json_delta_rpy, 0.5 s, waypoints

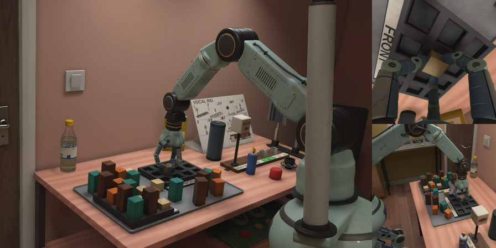R 548 -121 49, 3 -1 -100, 98 -18 3, 32, tips 0 -21 145, 23 12 146, -22 12 146. Base. Camera -327 1061 646, 55 -79 -28, -80 -59 11

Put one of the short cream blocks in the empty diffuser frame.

{"arm": {"position": {"x": 0.2, "y": 0.0, "z": -2.2}, "thumb": {"thumb_x": 0.0, "thumb_y": -2.1, "thumb_z": 0.1}, "index": {"index_x": 1.1, "index_y": 0.9, "index_z": 0.0}, "middle": {"middle_x": -1.1, "middle_y": 1.0, "middle_z": 0.0}}, "base": {"forward": 0.3, "left": 0.2, "turn_left": 0.0}}
